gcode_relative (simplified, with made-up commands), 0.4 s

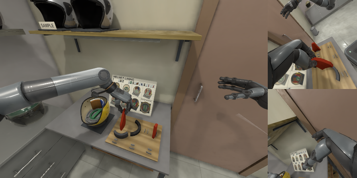R 477 -395 383, 46 86 -23, 89 -45 10, 96, tips 17 -13 122, 29 106 123, 6 107 125, -18 107 121. L 522 39 212, -4 -3 -100, 12 99 -3, 7, tips 17 -32 124, 24 -54 126, 6 -55 125, -14 -43 56. Base. Camera 139 -3 610, 83 -2 -55, -2 -100 0

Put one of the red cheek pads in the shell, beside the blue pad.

T1 G91 G1 X0.2 Y0.1 Z0.5
T2 G91 G1 X-6.5 Y76.5 Z27.5 A2.4 B1.3 C1.9 S0.0
T2 M100 (thumb) 0.4 -3.0 -1.0
T2 M100 (index) 0.0 1.9 -0.9
T2 M100 (middle) 0.0 1.4 -0.6
